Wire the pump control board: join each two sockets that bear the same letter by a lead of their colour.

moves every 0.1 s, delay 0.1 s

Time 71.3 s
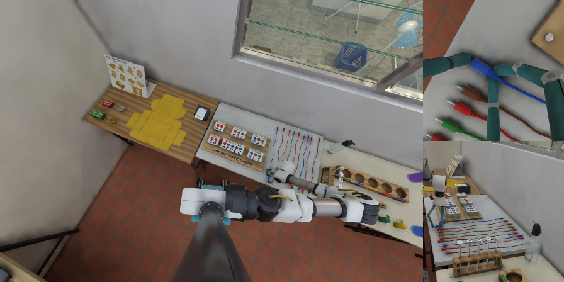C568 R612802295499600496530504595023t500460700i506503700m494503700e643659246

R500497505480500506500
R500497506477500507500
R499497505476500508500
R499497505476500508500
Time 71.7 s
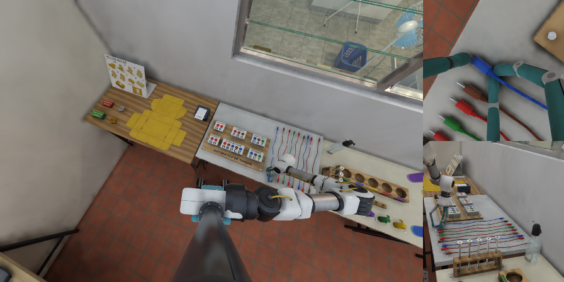C568 R613802295493597478529523593023t500460700i506503700m494503700e642662255

R498498505476500508500e488520553
R499498505476500508500
R499499504476501508500
R498499504477501507500
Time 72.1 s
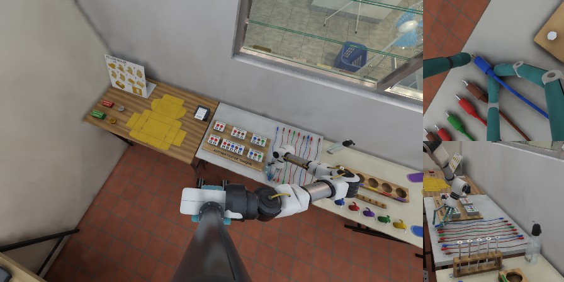C568 R613801295485587452526550583023t500460700i506503700m494503700e639667271

R498499503484500505500
hold
hold
R499498498499500500500
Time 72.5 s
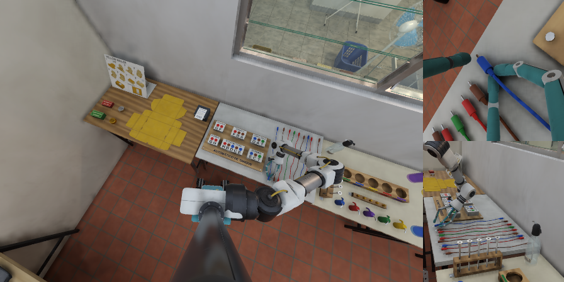C568 R612801295480574436522567571023t500460700i506503700m494503700e634674283

hold
hold
hold
hold
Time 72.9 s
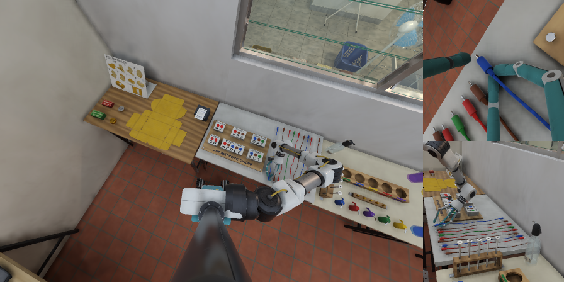C568 R612801295480573435522568570023t500460700i506503700m494503700e633674284

hold
hold
Rt500505501
Rt500503501
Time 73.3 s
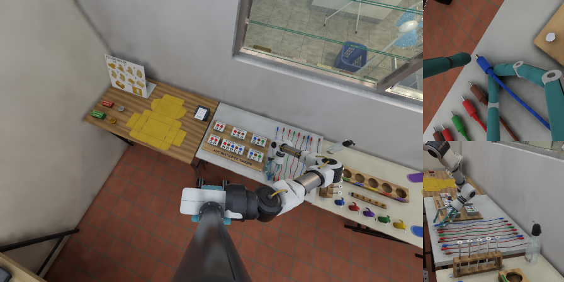C568 R612801295480573435522568570023t500460700i506503700m494503700e633674284

Rt500504501
Rt500505501
Rt500505500
Rt500506500
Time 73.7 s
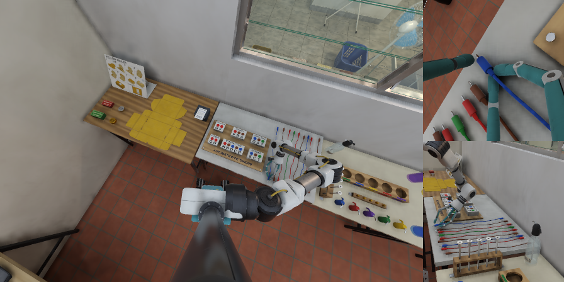C568 R612801295480573435522568570019t500466701i506503700m494503700e633674284

Rt500506500
Rt500506500
Rt500506500
Rt500506500
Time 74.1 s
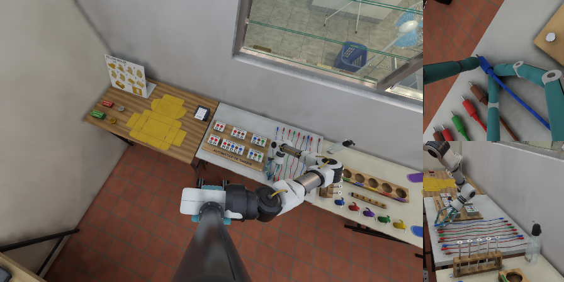C568 R612801295480573435522568570014t500474701i506503700m494503700e633674284

Rt500506499
Rt500507499
Rt500506499
Rt500506499
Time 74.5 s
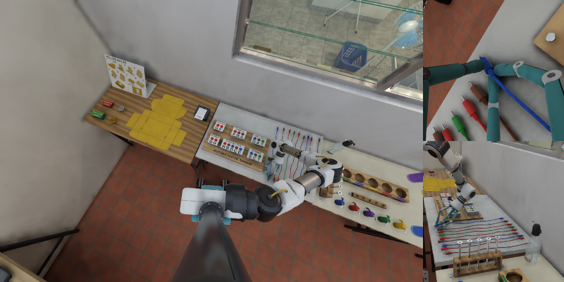C568 R612801295480573435522568570009t500481701i506504700m494503700e633674284

Rt500506499i498498499m501499499
Rt500506499i498497499m501498499
Rt500507498i497496499m502497498
Rt500508498i497495499m502495499
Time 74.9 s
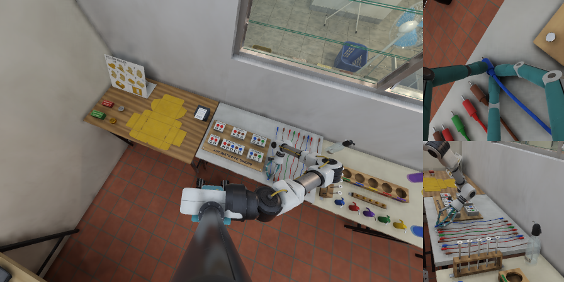C568 R612801295480573435522568570007t500485700i506505700m494505700e633674284

Ri497494499m502494499
hold
hold
hold
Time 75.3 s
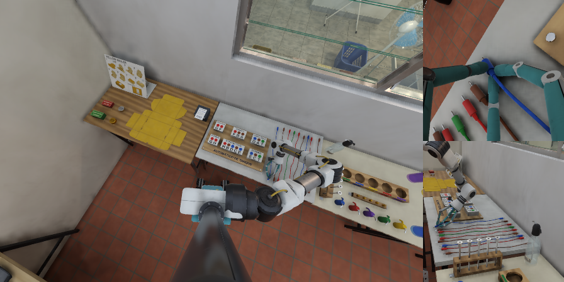C568 R612801295480573435522568570006t500485700i506504700m494504700e633674284

R499489499
R499478499
R499461499
R499452499
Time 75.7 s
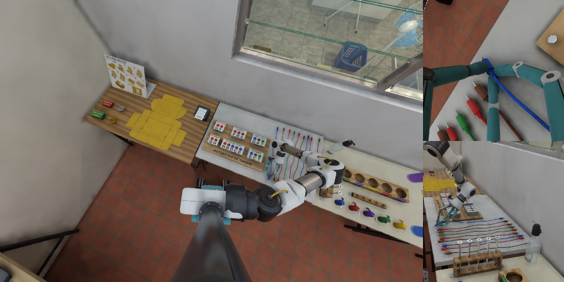C568 R612797295480573435522568570006t500485700i506504700m494504700e634673283

R499460499
R499476498
hold
hold
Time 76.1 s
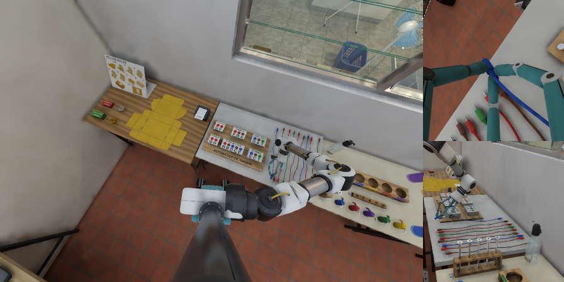C568 R612786295480574435522568570006t500485700i506504700m494504700e638667277

R498497500
hold
R500491503
R503480510500499500500
R506466519502496499500e502487499
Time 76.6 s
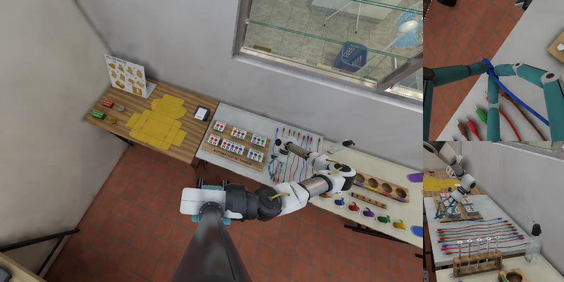C568 R612785295480573435522568570006t500485700i506504700m494504700e638666276

R508454526505492499500e503484497
R509446531507488498500e503482497
R510442535509484498500e503483495
R510443540510482498500e501484501
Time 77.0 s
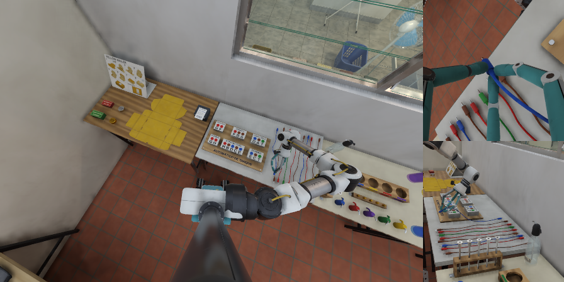C568 R615772303485576437517564574006t500485700i505504700m494504700e639661275

R510447546510480498500
R510454552511480499500
R508462557511480500500
R507471562511480501500
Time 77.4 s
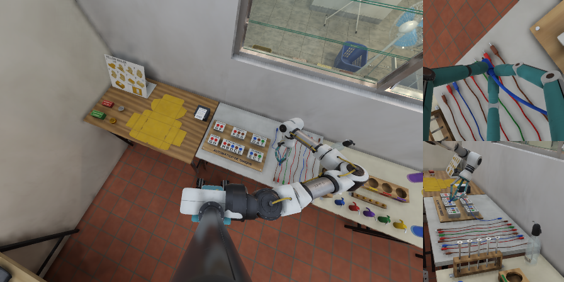C568 R620756318499584445501555584006t500485700i505504700m494504700e639656276

R506480564511480501500
R505487567511480501500e486495536
R505492567511480502500
R503495568511480503500
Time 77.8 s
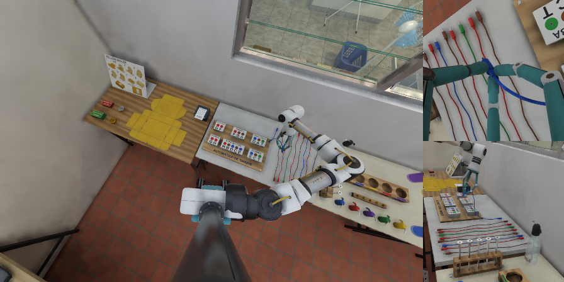C568 R623749340509590457481544588006t500485700i506504700m494504700e635654285

R499496567512480504500
R492497566512480504500
R483497564511480505500e480503533
R471498560511480505500e479502533
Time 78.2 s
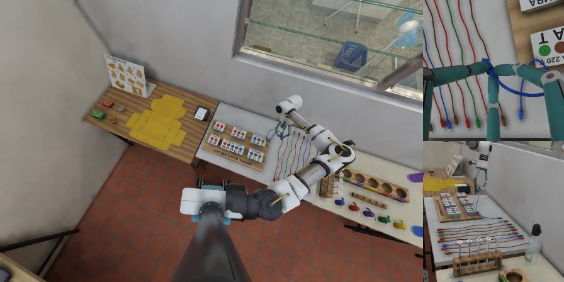C568 R624748363513595471459532586006t500485700i506504700m494504700e630654296

R460498554510480506500e480500528
R450498546510480506500
R443498537510480507500
R438498530509480508500
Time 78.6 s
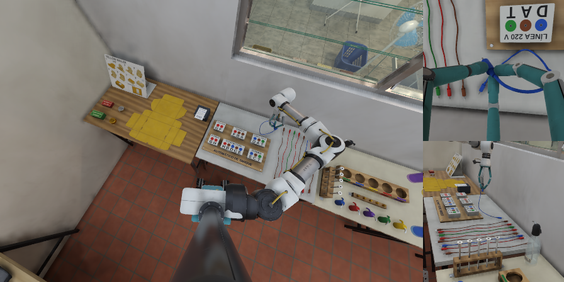C568 R613749383512598484439520577006t500485700i506504700m494504700e623654306

R436498526509480509500
R435498525508480509500e486505516
R434498525508480509500e484505518
R433498524507481510500e482505519
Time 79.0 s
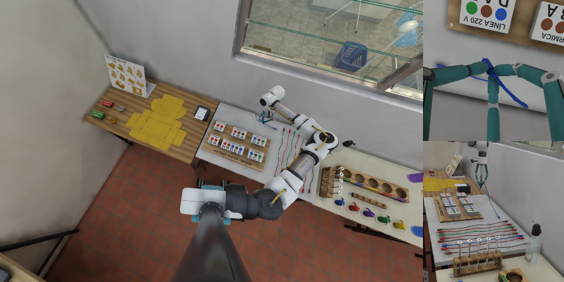C568 R592749394505600496422506562006t500485701i505504700m494503700e619656312

R433498522506481510500e480507520
R433499515505480511500e482508517
R433502504505480511500e487510512
R437504488505480511500e498510501
